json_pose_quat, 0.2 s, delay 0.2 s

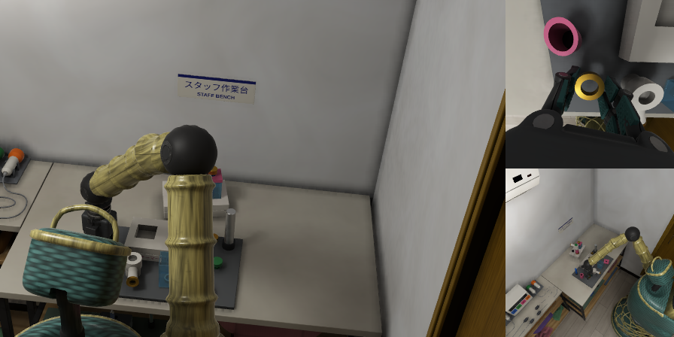R 641 64 64, 0 0 -100, -33 -94 0, 44. Camera -860 -258 1481, 81 -4 -59, 1 -100 7
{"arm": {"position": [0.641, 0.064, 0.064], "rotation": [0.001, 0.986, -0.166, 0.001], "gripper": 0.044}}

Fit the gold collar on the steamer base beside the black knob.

{"arm": {"position": [0.674, 0.005, 0.119], "rotation": [0.001, 0.986, -0.166, 0.000], "gripper": 0.038}}
